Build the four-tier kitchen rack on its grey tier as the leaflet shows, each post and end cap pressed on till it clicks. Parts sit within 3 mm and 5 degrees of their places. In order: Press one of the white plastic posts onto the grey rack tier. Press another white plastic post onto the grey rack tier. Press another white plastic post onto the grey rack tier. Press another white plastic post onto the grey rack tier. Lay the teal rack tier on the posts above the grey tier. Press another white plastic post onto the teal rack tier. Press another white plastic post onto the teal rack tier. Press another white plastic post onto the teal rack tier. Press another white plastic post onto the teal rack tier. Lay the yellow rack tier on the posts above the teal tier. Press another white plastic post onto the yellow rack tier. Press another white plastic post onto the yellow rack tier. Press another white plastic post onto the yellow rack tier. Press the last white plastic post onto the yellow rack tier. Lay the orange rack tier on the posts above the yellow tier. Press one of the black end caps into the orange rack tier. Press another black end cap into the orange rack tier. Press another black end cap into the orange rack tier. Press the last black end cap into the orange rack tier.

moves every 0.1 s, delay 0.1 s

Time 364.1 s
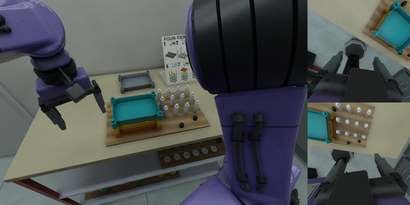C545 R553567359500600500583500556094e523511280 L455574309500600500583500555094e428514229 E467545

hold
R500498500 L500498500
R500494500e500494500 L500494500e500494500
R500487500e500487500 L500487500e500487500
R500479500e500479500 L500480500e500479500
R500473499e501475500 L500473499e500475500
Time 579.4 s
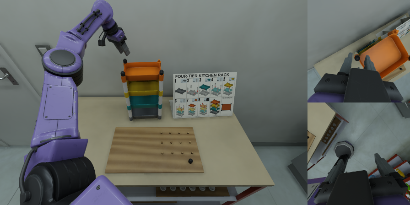C544 R643568224500600500580500440094e559509222 L462581434526591531578500437038e439550335 E538544

hold
hold
hold
L501491499
L503482496
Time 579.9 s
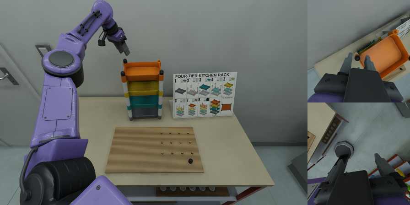C544 R643568225500600500580500440094e559509222 L462581433526591531578500437038e439551335 E538544

L512471486501500500500
L521468474
L532478460502499499500
L538495451e452497478
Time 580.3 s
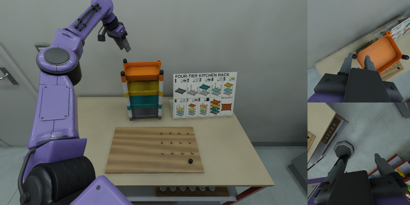C544 R643568224500600500580500440094e559509222 L466572428526591532578500438038e434545330 E538544

L542514447501499498500
L543525448501500498500
L542531449501500498500
L542533450501500499500
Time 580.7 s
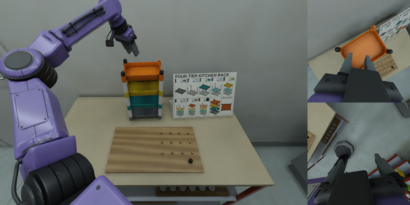C544 R643568225500600500580500440094e559509222 L480576412527590535579501439038e419549325 E538544

L542534449501500499500e482520496
L541533449501499498500e487520499
L540534449501499498500e491518501
L540533451501499498500
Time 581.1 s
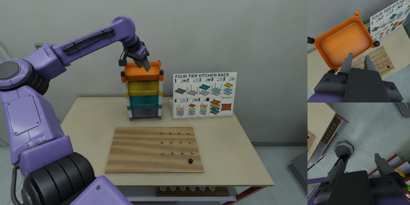C544 R643568225500600500580500440094e559509222 L496589393528588538580501440038e414555324 E538544

L540534451502499498500
L541533451
L541533450502500498500
L541533450501500498500
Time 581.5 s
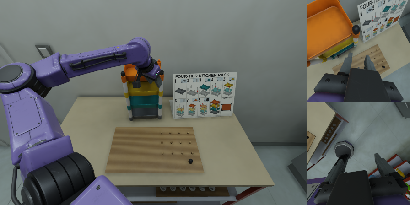C544 R643568225500600500580500440094e559509222 L508599379529587540580501441038e416553324 E538544

L540533450502499498500e524483508
L540533450502499498500e532480510
L540533451502499498500e540478511
L540533451e548476511
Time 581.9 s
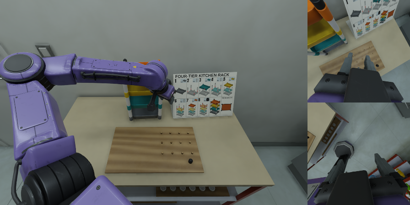C544 R643568225500600500580500440094e559509222 L522609362530585543581501442038e426546328 E538544

L540535451501500498500e556477510
L540536452502500498500e563482509
L538541454502499498500e568489508
L535545458502499498500e571498507
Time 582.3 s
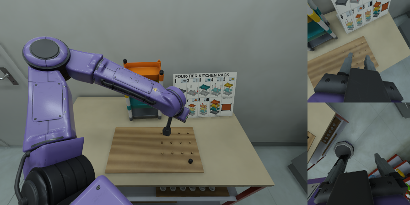C544 R643568225500600500580500440094e559509222 L537623344531584545582501443038e446539331 E538544

L531551462e570509507
L528555466502500498500e568519506
L524560472e564530506
L519564477502500498500e558538505
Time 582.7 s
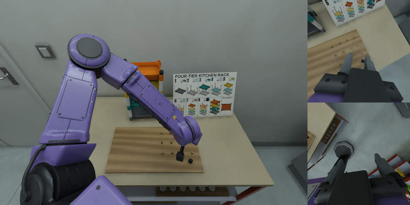C544 R643568225500600500580500440094e559509222 L547641332531582547582501443038e470544333 E538544

L514566484501499498500e550545504
L509565489501499498500e540547503
L506554494e528541502
L503539498501500499500e516531502
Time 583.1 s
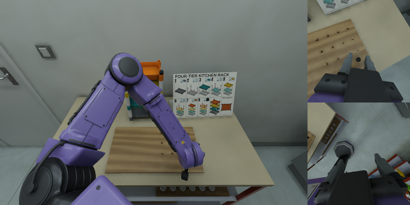C544 R643568225500600500580500440094e559509222 L551660328532582548583500445038e485558335 E538544

L501522500e508518501
hold
hold
hold
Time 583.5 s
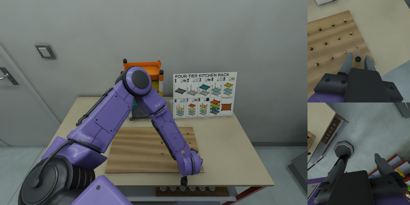C544 R643568225500600500580500440094e559509222 L551668327532581549583500444038e487563335 E538544

L501505501
L502512501
L503520501
L503524501
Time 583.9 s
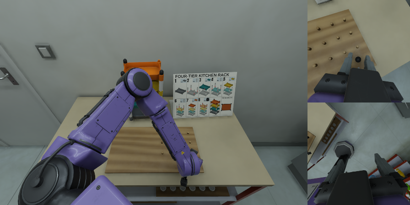C544 R643568225500600500580500440094e559509222 L552673328532581549583501444038e488565335 E538544

L502523500
L501518500
L500511499
hold
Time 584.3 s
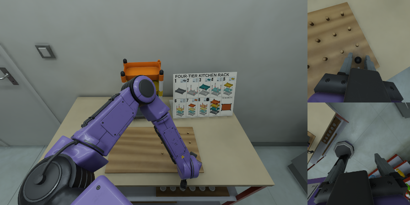C544 R643568225500600500580500440094e559509222 L552678328532581549583500444038e491570334 E538544

hold
L500500500500500500462
hold
hold
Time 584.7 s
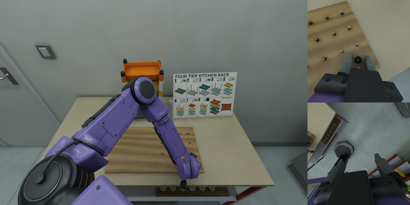C544 R643568225500600500580500440094e559509222 L553678328532581549583500444020e491571334 E538544

hold
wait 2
L499492500
L499483500
L500466501
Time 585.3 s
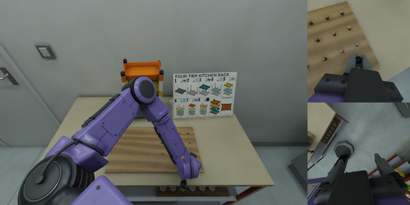C544 R643568225500600500580500440094e559509222 L552676328532581549583500444020e490569334 E538544

L500451500
L500438500
L500432500e474451497
L500429501500499500500e471453495
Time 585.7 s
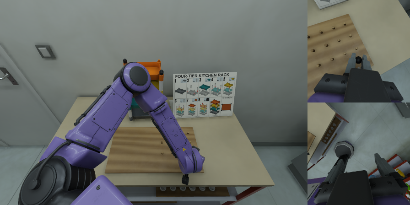C544 R643568225500600500580500440094e559509222 L552658328533581549583500444020e484555334 E538544

L499429504e467456493
L497429509e463458491
L495431514e458463491
L492433522500499500500e453471492
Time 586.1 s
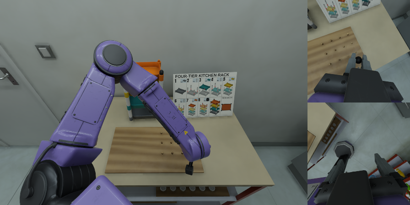C544 R643568225500600500580500440094e559509222 L551634330533581549583500445020e472541331 E538544

L489436528e450479493
L486441537e449488495
L484446544e450496497
L482453551500499500500e453503499
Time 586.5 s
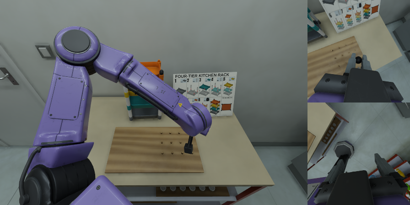C544 R643568225500600500580500440094e559509222 L547614341532581549584500445020e454535330 E538544

L480459555e457509500
L478465558e462512500
L477469560501499500500e468514501
L477471562e474514501
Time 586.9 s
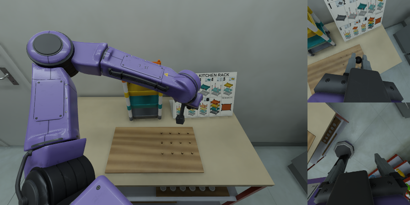C544 R643568225500600500580500440094e559509222 L540601360532581549584499446020e440539329 E538544

L477472562501498500500e480514502
L477472562e485513502
L477472561
L477472562
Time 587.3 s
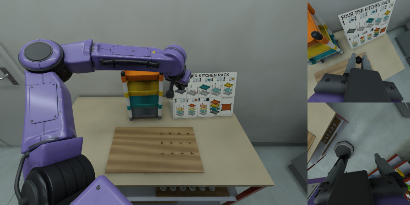C544 R643568224500600500580500440094e559509222 L532592381531581550585500447020e434543330 E538544

L477472562
L477472562
L477472561500499500500e510504505
L477473562e515504507
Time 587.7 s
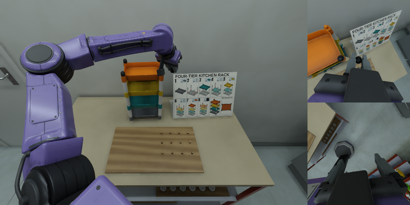C544 R643568225500600500580500440094e559509222 L524582402531581550585500447020e435545331 E538544

L477474562501499500500e520504508
L476478564501499500500e527504509
L477485563
L478500559501499500500
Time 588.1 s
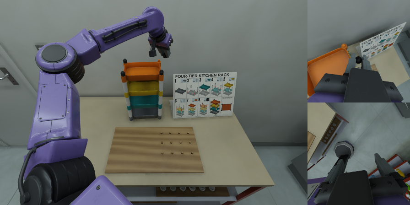C544 R643568225500600500580500440094e559509222 L515574423531581549585499448020e444546334 E538544

L481516551
L488526535
L494526518
L499518505
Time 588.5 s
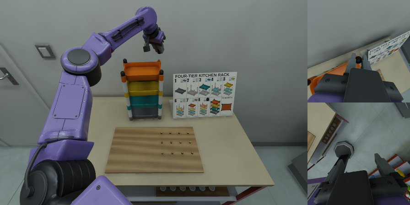C544 R643568224500600500580500440094e559509222 L510581436530581550586500448020e452551337 E538544

hold
hold
hold
hold
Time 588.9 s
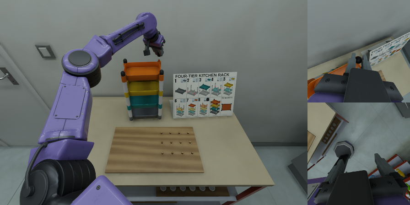C544 R643568225500600500580500440094e559509222 L510583437530581551586500448020e451551338 E538544

L500507501
L499513502
L499518501
L499518501
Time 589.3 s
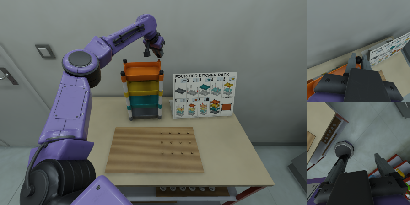C544 R643568225500600500580500440094e559509222 L510587437530581550586500449020e451552338 E538544

L500517500
L500517500
L501515501
L501513502
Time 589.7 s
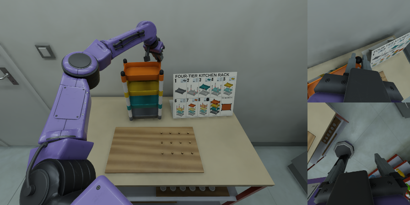C544 R643568225500600500580500440094e559509222 L510592437530581551586500449020e449554338 E538544

L501510501
L500510502499500501500
hold
hold
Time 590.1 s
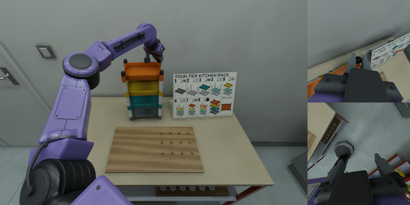C544 R643568225500600500580500440094e559509223 L510592438531580551586500449020e450554339 E538544

hold
L500503501
L500498500e500501500
L500497499
hold
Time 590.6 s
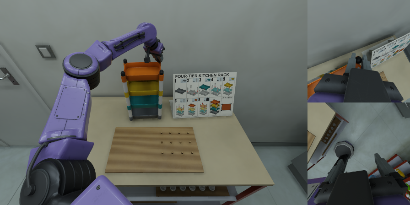C544 R643568224500600500580500440094e559509222 L510592437530581551586500449020e450554338 E538544

hold
hold
hold
hold
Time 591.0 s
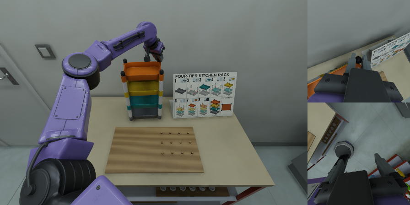C544 R643568225500600500580500440094e559509222 L510591437530581551586500449020e449554338 E538544

hold
L499502500
L500503500
hold
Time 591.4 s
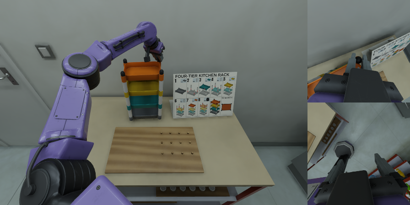C544 R643568224500600500580500440094e559509222 L510592437530581550586500449020e449554338 E538544

L500501500500500500518
hold
hold
hold
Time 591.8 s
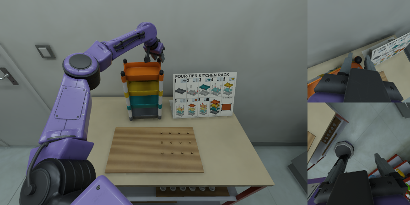C544 R643568225500600500580500440094e559509222 L510592437530581550586500449038e449555338 E538544

L500498499
L500493499
L501485499
L505471498
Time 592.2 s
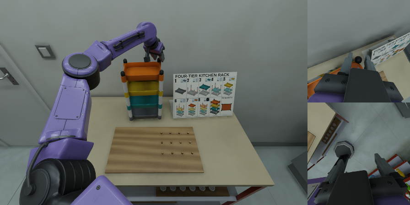C544 R643568225500600500580500440094e559509222 L510590437530581550586500449038e450554338 E538544

L511461495
L525462488
L539471482
L549482478
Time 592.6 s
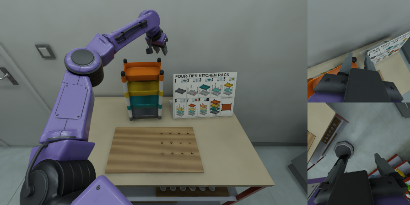C544 R643568225500600500580500440094e559509222 L517578434530581550586500449038e456549337 E538544

L550490478e526494497
L541495482
L528497488
L514499494
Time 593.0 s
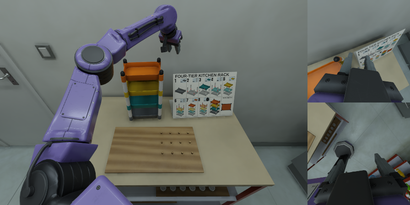C544 R643568225500600500580500440094e559509222 L531576428530581550586500449038e463547336 E538544

L506499497
hold
hold
hold
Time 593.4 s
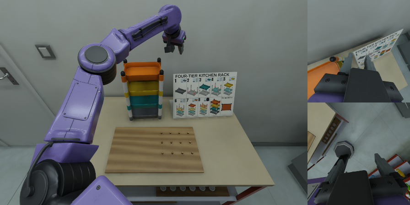C544 R643567225500600500580500440094e559509222 L533575427530581550586500449038e465547336 E538544

hold
hold
hold
hold
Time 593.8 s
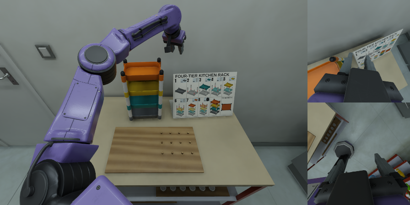C544 R643567225500600500580500440094e559509222 L533575427530581550586500449038e464547336 E538544

hold
hold
hold
hold
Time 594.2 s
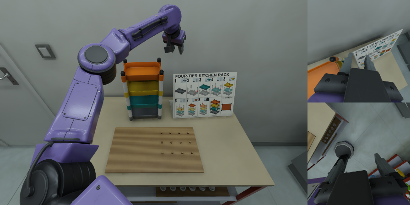C544 R643567225500600500580500440094e559509222 L533575427530581550586500449038e464547336 E538544

done
